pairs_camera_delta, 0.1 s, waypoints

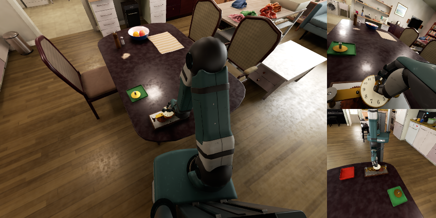R 35 2 879, -35 42 84, 20 -84 50, 9, tips 15 35 124, 24 59 125, 5 58 125. Base. Camera 863, 0 -54 -84

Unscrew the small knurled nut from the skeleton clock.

position x=-2 y=-1 z=-1 rotation rx=+0.6 ry=+3.9 rz=-33.0 grip=-9 thumb thumb_x=+3 thumb_y=+24 thumb_z=-10 index index_x=-3 index_y=-12 index_z=-5 middle middle_x=+0 middle_y=-10 middle_z=-5 | base forward=+0 left=+0 turn_left=-0.1
